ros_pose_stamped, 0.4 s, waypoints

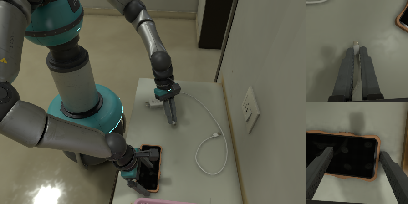R 351 -373 20, 36 11 -93, 0 -99 -11, 80. L 420 -146 54, 24 -32 -92, -80 -60 0, 10. Camera 399 -702 714, -7 69 -72, 100 9 0
right_pose: {position: {x: 0.3511, y: -0.3730, z: 0.0203}, orientation: {x: -0.982, y: 0.010, z: -0.183, w: 0.056}}
right_gripper: {position: 0.0800}
left_pose: {position: {x: 0.4195, y: -0.1458, z: 0.0539}, orientation: {x: 0.875, y: -0.440, z: 0.181, w: 0.092}}
left_gripper: {position: 0.0095}

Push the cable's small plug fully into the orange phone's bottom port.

right_pose: {position: {x: 0.3494, y: -0.3739, z: 0.0101}, orientation: {x: -0.983, y: 0.008, z: -0.176, w: 0.043}}
left_pose: {position: {x: 0.3785, y: -0.1631, z: 0.0568}, orientation: {x: 0.802, y: -0.559, z: 0.172, w: 0.124}}
left_gripper: {position: 0.0000}
